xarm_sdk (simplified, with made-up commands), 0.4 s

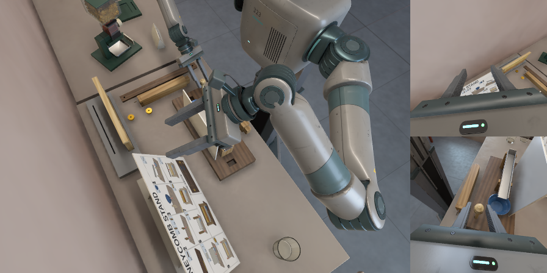R 213 -227 132, 0 70 -71, 100 0 0, 44. L 619 135 639, 63 -44 -64, -58 -82 0, 73. Base. Camera 728 370 1178, -28 -32 -91, -76 65 1
right.set_servo_cartesian([213.3, -227.4, 131.9, 179.8, -44.7, 89.9])
right.set_gripper_position(294)
left.set_servo_cartesian([618.5, 134.5, 639.0, -179.7, -49.9, -35.4])
left.set_gripper_position(486)
base.move(0.0, 0.0, 0.0)

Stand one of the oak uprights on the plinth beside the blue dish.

right.set_servo_cartesian([213.0, -246.3, 156.7, 179.8, -44.7, 90.0])
left.set_servo_cartesian([618.4, 134.6, 639.0, -179.8, -49.9, -35.3])
base.move(0.1, 0.0, 0.0)
